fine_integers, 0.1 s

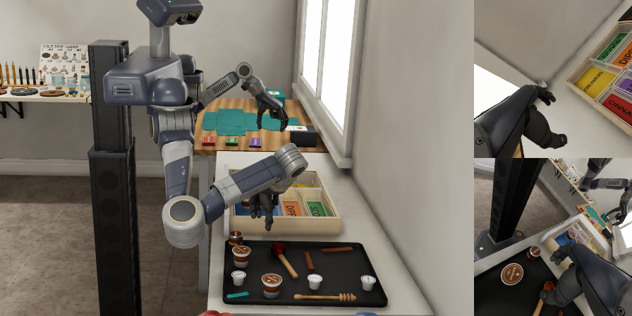R 323 -220 901, 0 1 -100, -35 94 1, 61, tips 15 9 124, 23 85 125, 6 85 125, -10 40 66, -21 39 60. L 397 420 982, 0 0 -100, -97 26 0, 70, tips 15 -4 124, 24 -89 126, 6 -89 125, -10 -40 66, -21 -39 60. Base. Camera 211 -1525 1531, 3 94 -33, 100 -2 2
32262,-21961,90088,-5586,30905,120,6094,1466,876,12418,2341,8452,12510,631,8488,12522,-987,4030,6591,-2099,3930,5974,39728,42046,98240,-19127,24921,-23,7046,1503,-390,12448,2399,-8930,12574,633,-8942,12527,-964,-4032,6600,-2136,-3942,5952,0,0,0

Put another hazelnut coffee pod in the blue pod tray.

32698,-27229,90066,-5200,30976,-29,6089,1470,857,12417,2325,8446,12509,627,8528,12524,-990,4027,6593,-2069,3934,5986,39720,42047,98248,-19130,24920,-17,7063,1512,-380,12438,2396,-8948,12573,617,-8985,12517,-965,-4036,6615,-2120,-3942,5955,-18,7,0
